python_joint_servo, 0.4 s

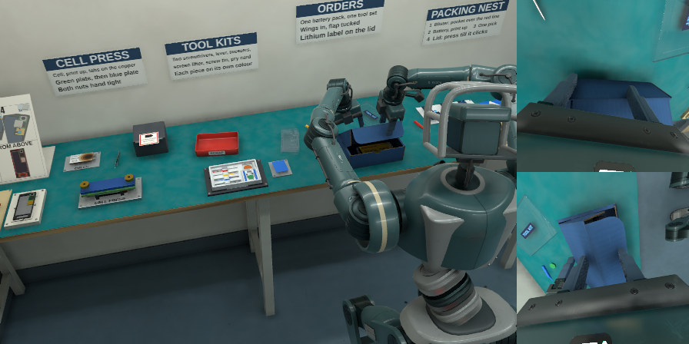R joints 124 10 -115 81 -63 76 -29, 511 -21 145, 17 -1 -99, -99 0 -17, 51. L joints 100 9 -109 42 -57 77 29, 625 62 53, 1 -28 -96, 0 -96 28, 84. Torso joints 247. Base. Camera -745 609 1119, 75 -11 -65, -18 -98 -5
right.servo_j([2.164, 0.183, -2.004, 1.407, -1.096, 1.333, -0.502])
right.gripper.move(0.051)
left.servo_j([1.744, 0.154, -1.904, 0.738, -0.991, 1.343, 0.506])
left.gripper.move(0.084)
torso.move(0.247)
base.move(0.000, 0.000, 0.000)

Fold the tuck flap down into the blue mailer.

right.servo_j([2.166, 0.186, -2.046, 1.475, -1.199, 1.226, -0.422])
right.gripper.move(0.047)
left.servo_j([1.747, 0.174, -1.907, 0.782, -0.996, 1.327, 0.524])
